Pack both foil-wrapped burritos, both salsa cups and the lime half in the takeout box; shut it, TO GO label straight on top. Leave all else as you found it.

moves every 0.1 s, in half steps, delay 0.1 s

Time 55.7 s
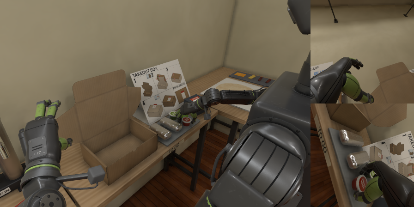C529 R544643459504594534402497522049t515513625i524579626m506576626r490540566l479540559e641601448 L438572348485535593531591471089t515505624i524401625m506401625r490460566l479461560e504629287

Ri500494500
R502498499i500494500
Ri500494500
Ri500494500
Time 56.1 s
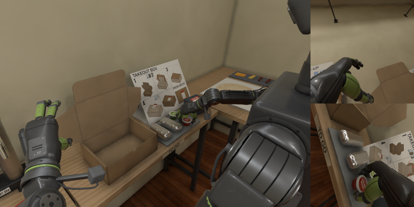C529 R544643459504594534402497522048t515511625i524572626m506577626r490540566l479540559e641601448 L438572348485535593531591471089t515505624i524401625m506401625r490460566l479461560e504629287

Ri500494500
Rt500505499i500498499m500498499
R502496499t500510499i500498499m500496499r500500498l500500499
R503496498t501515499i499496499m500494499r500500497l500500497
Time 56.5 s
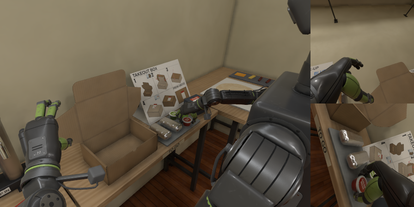C529 R544643459505594534402497522045t515513624i524570626m506575625r490540566l479540559e641601448 L438572348485535593531591471089t515505624i524401625m506401625r490460566l479461560e504629287

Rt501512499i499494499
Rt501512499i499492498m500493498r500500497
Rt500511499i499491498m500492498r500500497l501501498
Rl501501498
